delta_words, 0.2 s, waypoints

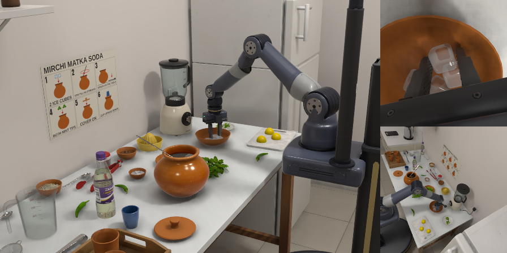R 100 787 2093, 0 100 -1, 92 0 38, 35. Base. Camera 817, -1 33 94, 100 3 0

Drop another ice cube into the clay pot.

R right 0 cw 1 close 11 B500500500
